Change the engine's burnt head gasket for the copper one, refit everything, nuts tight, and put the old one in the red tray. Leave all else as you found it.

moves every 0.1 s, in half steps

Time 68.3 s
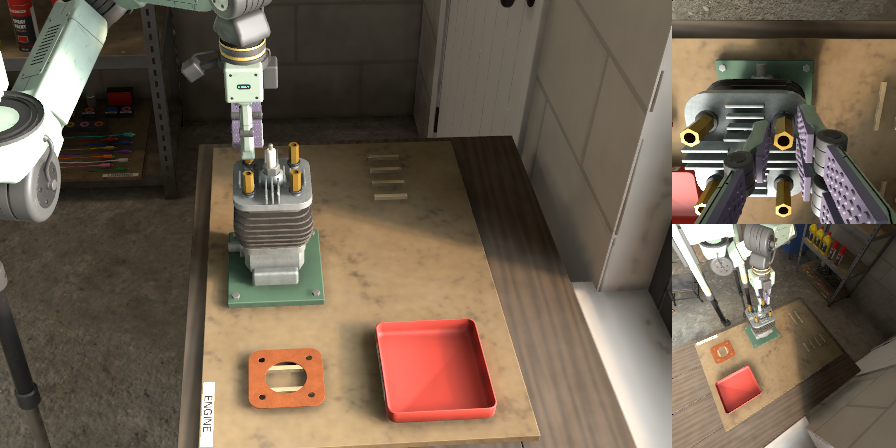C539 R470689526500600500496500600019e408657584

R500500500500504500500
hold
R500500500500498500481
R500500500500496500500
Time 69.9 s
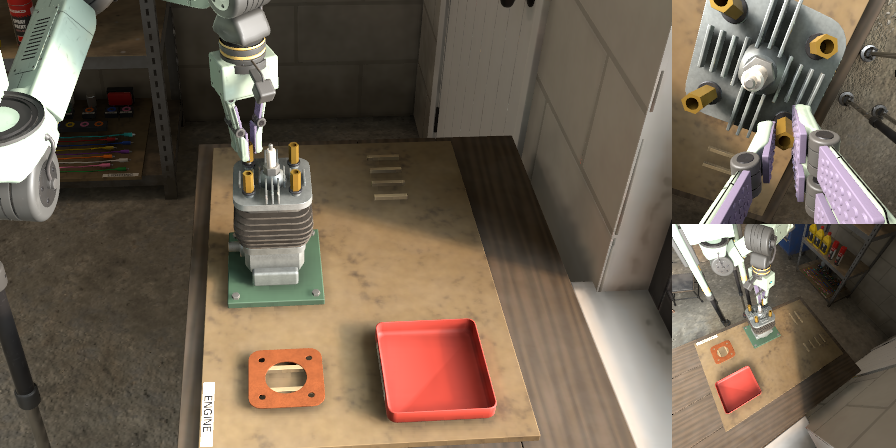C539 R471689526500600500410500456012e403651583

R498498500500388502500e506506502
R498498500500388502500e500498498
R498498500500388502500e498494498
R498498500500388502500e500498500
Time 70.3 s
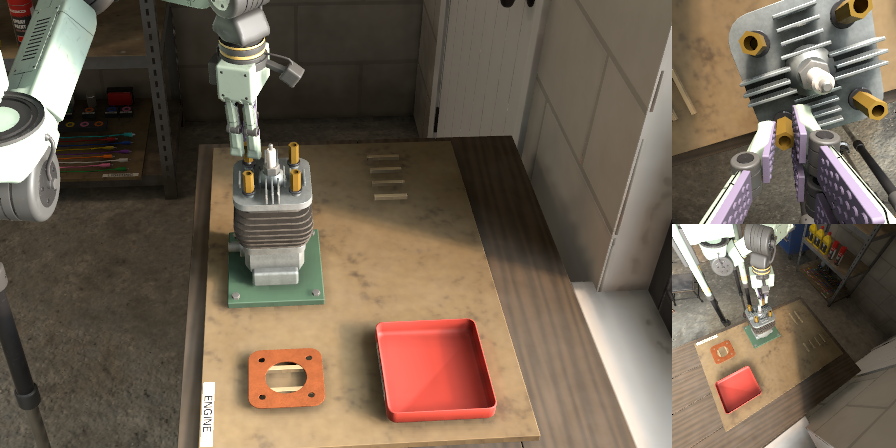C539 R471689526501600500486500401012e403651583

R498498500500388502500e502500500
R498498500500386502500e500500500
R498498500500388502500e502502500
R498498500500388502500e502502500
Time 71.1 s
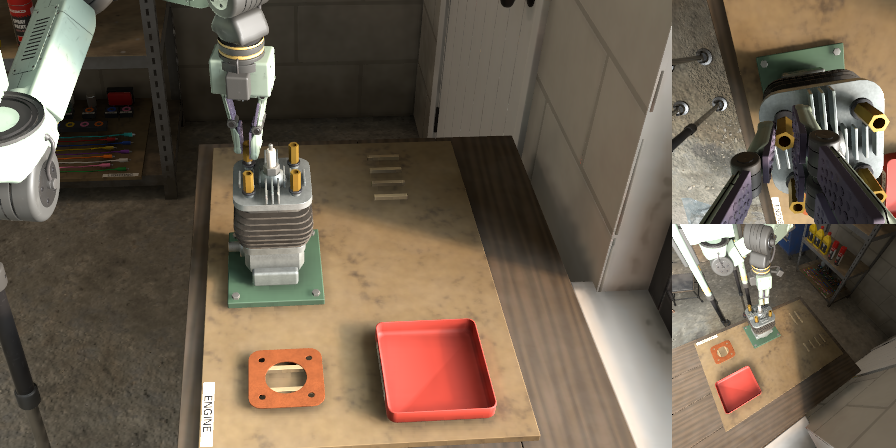C539 R470688526501600500600499501012e403651583

R500500500498396502500e502500500
R500500500500436500500e502506502
R500500500500478500500
hold
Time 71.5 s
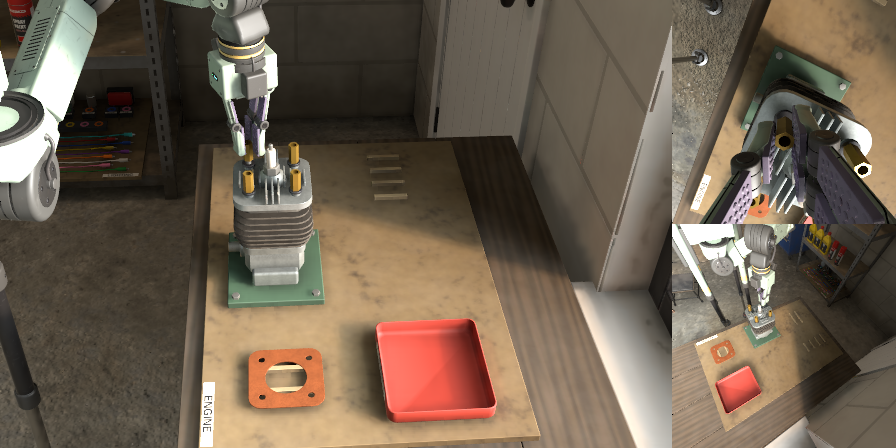C539 R470688526500600500587500549012e404651583

hold
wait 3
R500502500
hold
hold
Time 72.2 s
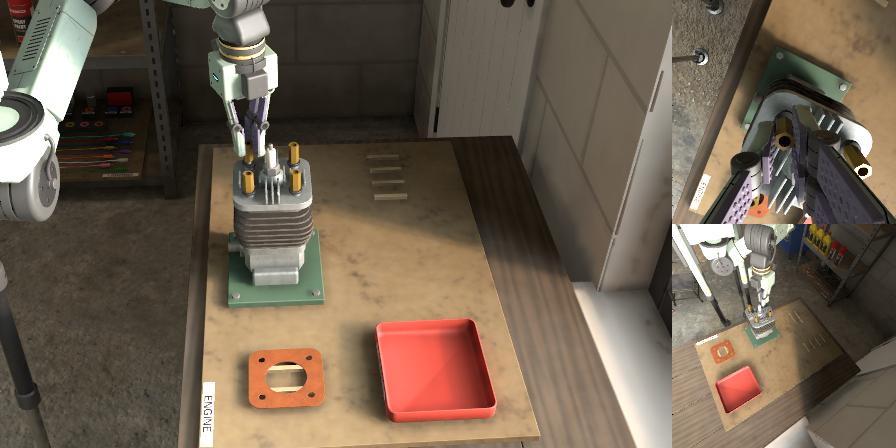C539 R470688526500600500587500549012e404651583

hold
R500478500
R500454500e506486492
R500434500500504500500e518490492
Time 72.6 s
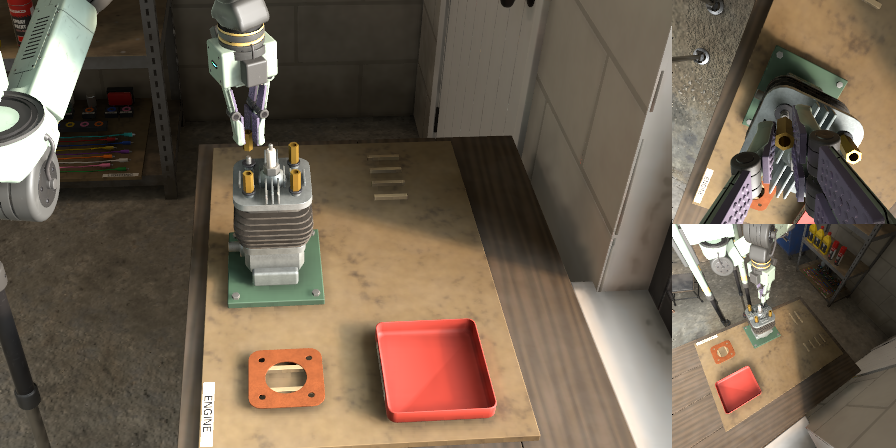C539 R470682526500600500587500549012e404649582

R506428502500512500500e524490490
R532442514500544500500e536490486
R560468525502576500500
R586486537502594500500
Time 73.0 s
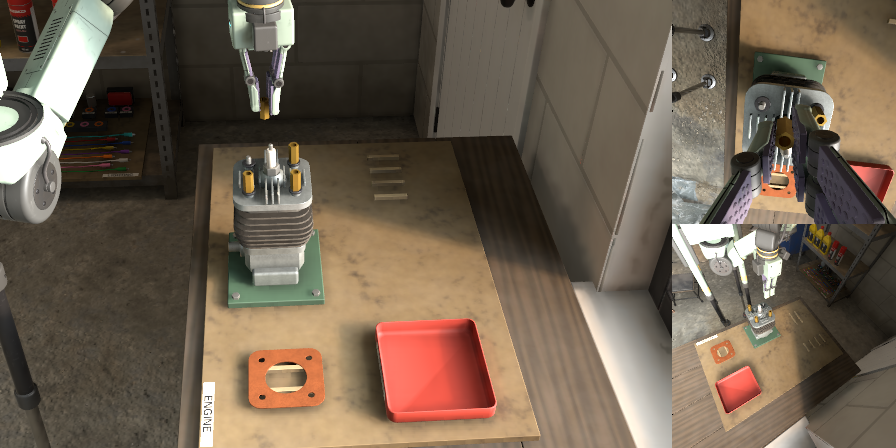C539 R477671529500600499598500519012e413649579

R603498543500600498500e574524483
R605508543500604498500e560506477
R600514541502608496500e556506475
R588532535502610496500e540506482
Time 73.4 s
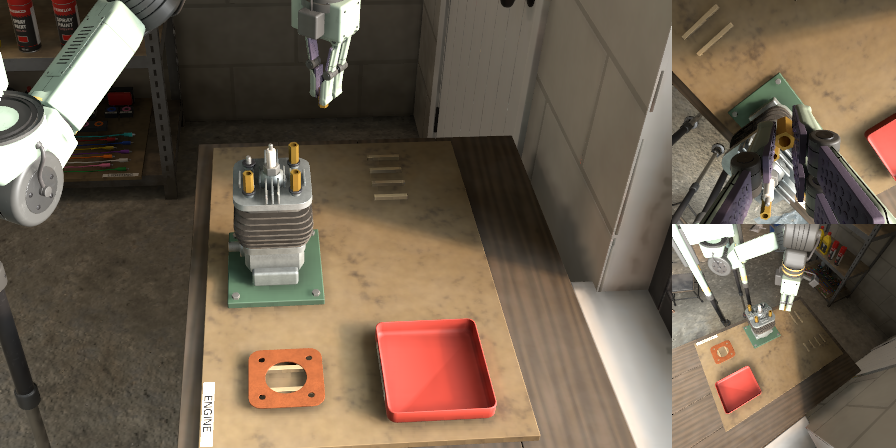C539 R501672539499600499577500436012e428653575

R574552531500612496500e526508488
R554570523500612496500e514520502
R538586516500612496500e510532510
R522598510500608496500e496540520
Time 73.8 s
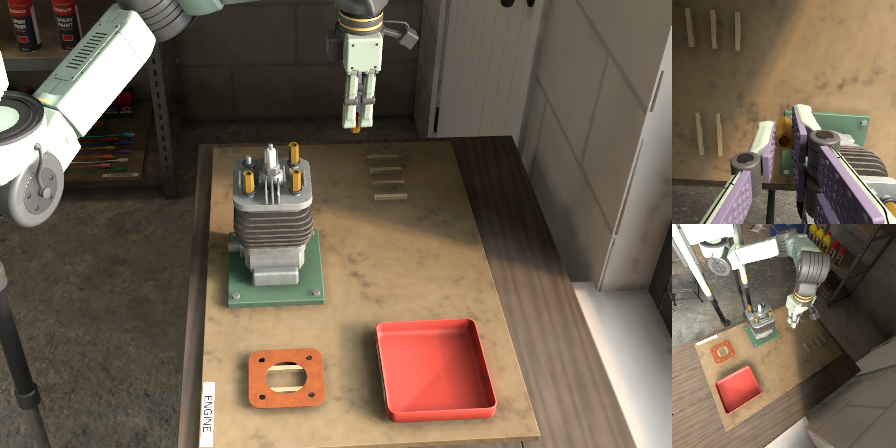C539 R512689544500600500503500400012e433657574

R510610506500606498500e492544522
R504614502500606498500e490544522
R502620500500608498500e494558522
R500618500500602498500
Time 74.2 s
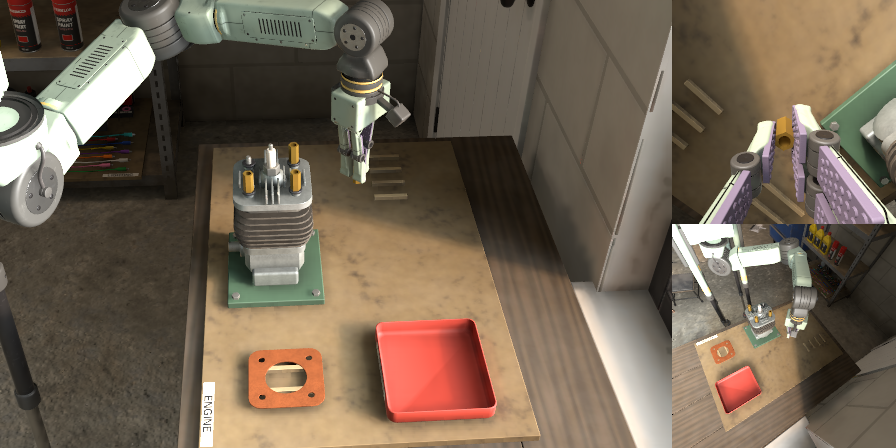C539 R513715544500600500430500429012e431668579

R500614500498594500500
R500598498500562500500
R500574498500522500500
R498550500
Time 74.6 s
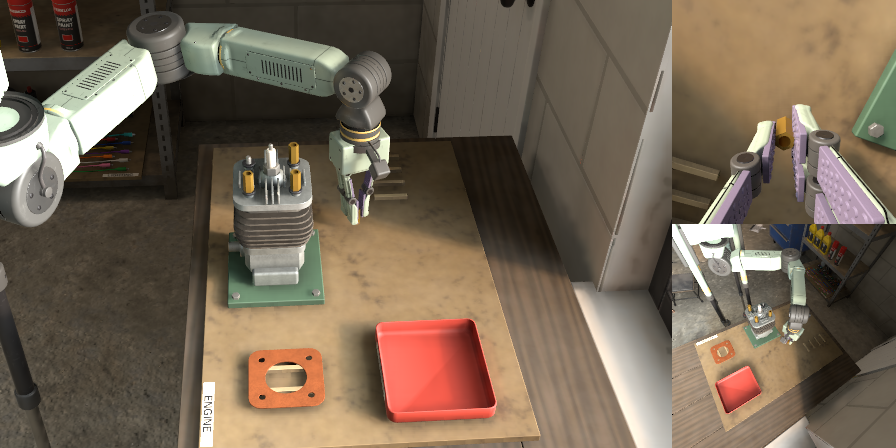C539 R513735544500600500409500459012e431681582

R498532500
R500516500
hold
hold
R500500500
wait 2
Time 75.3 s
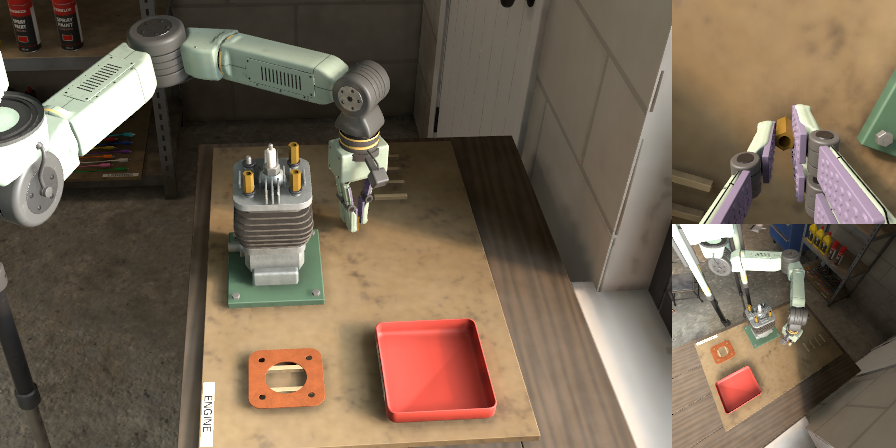C539 R513737544500600500409500459012e431683582

hold
R500500500500500500510
R500500500500500500509
hold
hold
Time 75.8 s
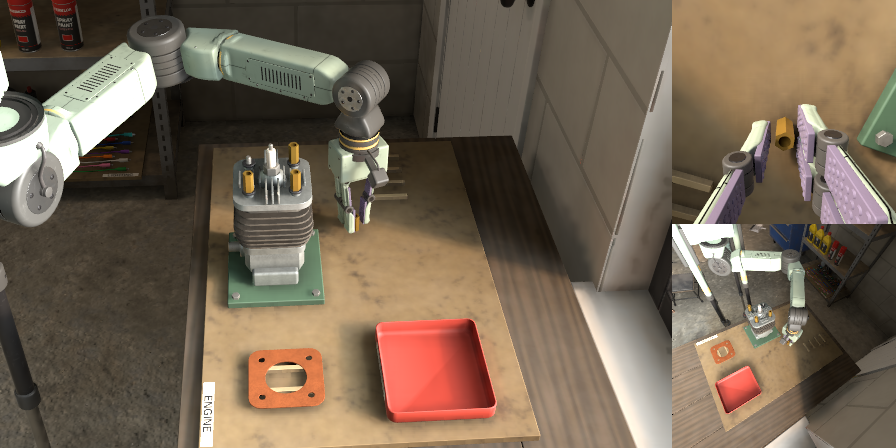C539 R513737544500600500409500459021e431683582

R500494500
R500476500
R500448502500508500500
R500414502500534500500
